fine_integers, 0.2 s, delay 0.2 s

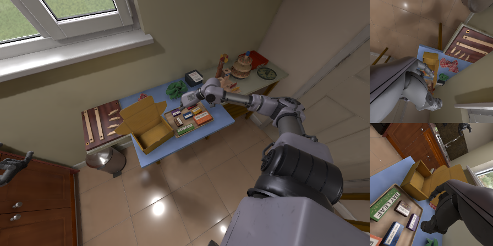R 481 -439 204, 38 -16 -91, 49 87 5, 36, tips 15 11 124, 24 82 125, 5 43 74, -11 40 66, -27 38 60. L 710 175 431, 42 -91 0, 41 19 89, 37, tips 15 -11 125, 24 -82 126, 5 -44 74, -11 -40 66, -27 -38 60. Base. Head -53 59. Camera 200 -54 815, 31 -41 -86, -80 -60 0
48145,-43912,20447,7056,26327,-758,3647,1511,1116,12418,2365,8181,12544,500,4345,7425,-1127,3976,6607,-2703,3757,5993,71016,17458,43103,14143,6852,-315,3744,1496,-1056,12461,2371,-8249,12561,500,-4351,7398,-1126,-3963,6619,-2703,-3757,5993,0,0,0,-9272,10343

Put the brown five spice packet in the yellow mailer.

48139,-43924,16517,7058,26326,-758,3675,1520,1058,12399,2427,8180,12543,500,4364,7484,-1126,3973,6542,-2698,3832,5948,71001,17452,39198,14143,6853,-315,3761,1521,-1074,12459,2393,-8277,12563,500,-4350,7388,-1134,-3955,6618,-2698,-3832,5948,10,11,-1,-9272,10343
